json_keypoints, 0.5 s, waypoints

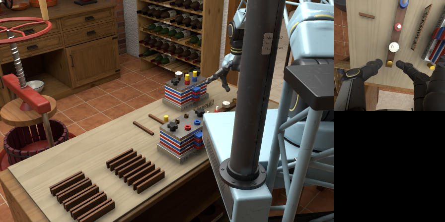R 801 -48 115, -1 0 -100, 70 72 -1, 35, tips 0 -31 176, 30 125 157, 0 28 178, -30 124 158. Base. Camera -529 393 810, 86 -8 -51, -10 -99 -1
{"arm": {"points": [802.9, -48.0, 234.9, 781.9, -67.7, 115.1, 820.6, -27.9, 114.7], "thumb": [0.0, -30.7, 176.2], "index": [30.3, 124.7, 157.0], "middle": [0.0, 28.0, 178.1], "ring": [-30.3, 123.7, 157.9]}, "base": [0.0, 0.0, 0.000]}

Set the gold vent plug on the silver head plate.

{"arm": {"points": [829.5, -70.9, 200.0, 813.2, -93.6, 80.1, 844.9, -47.8, 80.0], "thumb": [0.0, -30.6, 176.3], "index": [30.3, 124.3, 157.5], "middle": [0.0, 28.4, 178.2], "ring": [-30.3, 124.5, 157.7]}}
